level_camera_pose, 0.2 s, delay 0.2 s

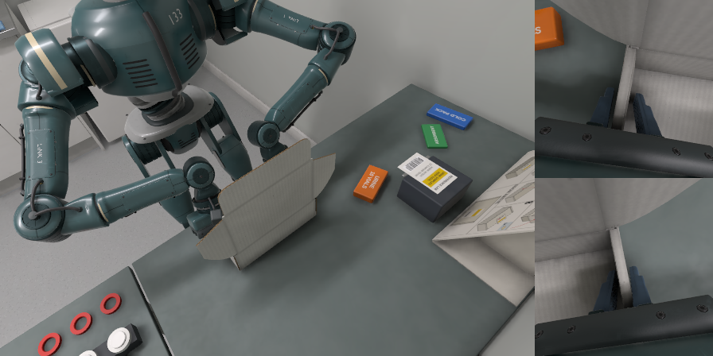R -176 673 340, 15 87 -46, -79 -18 -59, 19. L 14 675 483, 39 88 -27, -81 18 -57, 30. Base. Camera 701, -9 77 63, 99 11 0
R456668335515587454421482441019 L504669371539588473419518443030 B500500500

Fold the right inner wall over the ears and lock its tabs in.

R455674334512586451421478442014 L505671370541587471420518442030
